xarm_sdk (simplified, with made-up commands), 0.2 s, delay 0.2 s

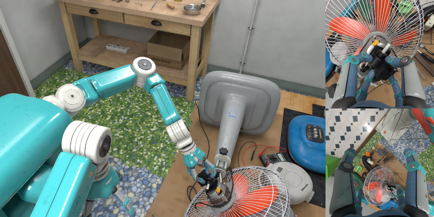R 351 18 1190, 0 0 -100, 0 100 0, 126, tips 0 -73 123, 72 0 123, 0 72 123, -72 0 123. L 526 377 902, 59 -14 -79, -6 -99 13, 33, tips 0 25 122, 30 0 121, 0 -22 123, -31 0 122. Camera 600 -229 1776, -28 69 -67, 92 38 0
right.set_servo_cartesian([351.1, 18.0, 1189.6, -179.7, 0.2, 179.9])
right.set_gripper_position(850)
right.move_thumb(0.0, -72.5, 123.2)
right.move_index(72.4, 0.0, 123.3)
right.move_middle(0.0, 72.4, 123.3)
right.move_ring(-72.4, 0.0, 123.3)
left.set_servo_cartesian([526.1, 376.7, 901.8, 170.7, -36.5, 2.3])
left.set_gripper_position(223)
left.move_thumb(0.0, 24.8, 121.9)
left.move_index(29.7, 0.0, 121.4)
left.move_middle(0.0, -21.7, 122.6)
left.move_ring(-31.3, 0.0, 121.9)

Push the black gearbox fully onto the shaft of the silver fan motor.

right.set_servo_cartesian([352.6, 18.7, 1189.4, -179.8, 0.1, 179.9])
left.set_servo_cartesian([524.3, 376.7, 903.2, 170.5, -36.6, 2.4])
left.set_gripper_position(123)
left.move_thumb(0.0, -8.5, 99.4)
left.move_index(-13.6, 0.0, 91.5)
left.move_middle(0.0, 22.1, 84.7)
left.move_ring(14.4, 0.0, 91.0)
